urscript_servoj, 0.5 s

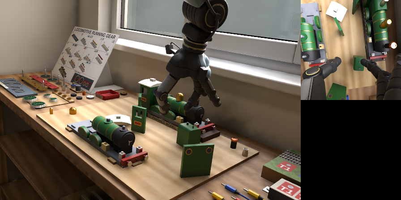R joints 43 46 40 101 -17 45 -3, 717 -98 133, 1 27 -96, 100 5 2, 57, tips 0 -41 176, 30 124 157, 0 39 178, -30 125 157. Torso joints 478. Camera 260 -745 397, 47 83 -30, 88 -47 7
servoj([0.7542, 0.7959, 0.6967, 1.7612, -0.2942, 0.7934, -0.0498])
rq_move(159)
set_thumb([0.000, -0.041, 0.176])
set_index([0.030, 0.124, 0.157])
set_middle([0.000, 0.039, 0.178])
set_ring([-0.030, 0.125, 0.157])
set_torso([0.478])

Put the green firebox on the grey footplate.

servoj([0.7440, 0.8910, 0.6805, 1.6350, -0.2850, 0.8245, -0.0826])
set_ring([-0.030, 0.124, 0.157])
